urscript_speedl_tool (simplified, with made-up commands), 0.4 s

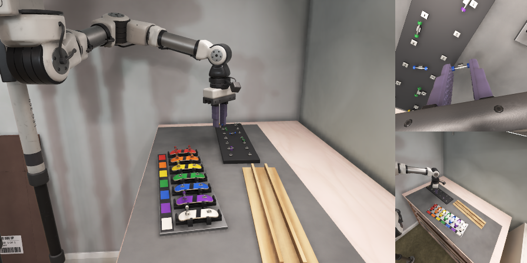R 69 285 955, 0 100 0, -72 0 -70, 24. Base. Camera 375, -1 31 95, 100 2 0

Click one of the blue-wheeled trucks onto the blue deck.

speedl(in_tool([0.112, 0.238, 0.001, 0.01, -0.01, -0.66]), a=5)
rq_move(254)
set_base([0.000, 0.000, 0.000])
